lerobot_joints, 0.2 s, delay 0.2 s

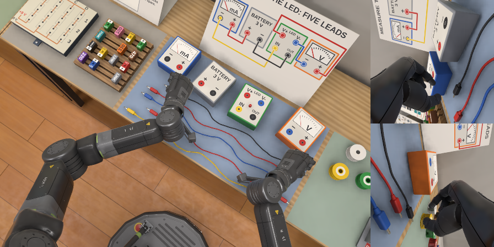R joints 48 14 -64 75 -12 -69 26, 623 -120 857, 38 -59 -71, 90 41 14, 11, tips 15 28 124, 16 65 125, 6 44 75, -10 40 66, -21 39 60. L joints 31 34 -40 92 -14 -74 23, 559 364 866, 14 69 -71, -99 6 -14, 10, tips 15 -29 124, 15 -64 125, 6 -44 75, -10 -40 66, -21 -39 59. Torso joints 340. Base. Camera 287 53 1873, 19 18 -96, 66 -75 -1
{"right_j1.pos": 47.7, "right_j2.pos": 14.0, "right_j3.pos": -64.0, "right_j4.pos": 74.9, "right_j5.pos": -12.5, "right_j6.pos": -69.0, "right_j7.pos": 26.5, "right_grip.pos": 11, "right_thumb_x.pos": 15.1, "right_thumb_y.pos": 28.4, "right_thumb_z.pos": 124.0, "right_index_x.pos": 15.7, "right_index_y.pos": 64.8, "right_index_z.pos": 125.3, "right_middle_x.pos": 5.9, "right_middle_y.pos": 43.9, "right_middle_z.pos": 74.6, "right_ring_x.pos": -9.8, "right_ring_y.pos": 40.4, "right_ring_z.pos": 66.2, "right_little_x.pos": -21.4, "right_little_y.pos": 39.2, "right_little_z.pos": 59.9, "left_j1.pos": 30.5, "left_j2.pos": 34.5, "left_j3.pos": -39.6, "left_j4.pos": 91.6, "left_j5.pos": -14.0, "left_j6.pos": -74.4, "left_j7.pos": 23.1, "left_grip.pos": 10, "left_thumb_x.pos": 14.8, "left_thumb_y.pos": -29.1, "left_thumb_z.pos": 124.5, "left_index_x.pos": 15.2, "left_index_y.pos": -64.1, "left_index_z.pos": 125.3, "left_middle_x.pos": 6.4, "left_middle_y.pos": -43.7, "left_middle_z.pos": 74.6, "left_ring_x.pos": -9.9, "left_ring_y.pos": -40.4, "left_ring_z.pos": 66.2, "left_little_x.pos": -21.0, "left_little_y.pos": -38.7, "left_little_z.pos": 59.5, "t1.pos": 340.4, "forward.pos": 0.0, "left.pos": 0.0, "turn_left.pos": 0.0}

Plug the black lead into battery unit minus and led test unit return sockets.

{"right_j1.pos": 48.2, "right_j2.pos": 10.1, "right_j3.pos": -64.8, "right_j4.pos": 65.6, "right_j5.pos": -8.7, "right_j6.pos": -67.6, "right_j7.pos": 21.9, "right_grip.pos": 12, "right_thumb_x.pos": 15.1, "right_thumb_y.pos": 28.7, "right_thumb_z.pos": 124.1, "right_index_x.pos": 15.5, "right_index_y.pos": 65.3, "right_index_z.pos": 125.3, "right_middle_x.pos": 5.8, "right_middle_y.pos": 43.7, "right_middle_z.pos": 74.9, "right_ring_x.pos": -9.8, "right_ring_y.pos": 40.4, "right_ring_z.pos": 66.3, "right_little_x.pos": -21.5, "right_little_y.pos": 38.9, "right_little_z.pos": 60.1, "left_j1.pos": 32.1, "left_j2.pos": 30.6, "left_j3.pos": -41.4, "left_j4.pos": 82.3, "left_j5.pos": -12.4, "left_j6.pos": -74.1, "left_j7.pos": 19.8, "left_grip.pos": 10, "left_thumb_x.pos": 15.5, "left_thumb_y.pos": -29.7, "left_thumb_z.pos": 124.6, "left_index_x.pos": 14.6, "left_index_y.pos": -64.0, "left_index_z.pos": 125.4, "left_middle_x.pos": 6.4, "left_middle_y.pos": -43.9, "left_middle_z.pos": 74.8, "left_ring_x.pos": -10.0, "left_ring_y.pos": -40.6, "left_ring_z.pos": 66.2, "left_little_x.pos": -20.7, "left_little_y.pos": -38.7, "left_little_z.pos": 59.5, "t1.pos": 340.3, "forward.pos": 0.0, "left.pos": 0.1, "turn_left.pos": 0.0}
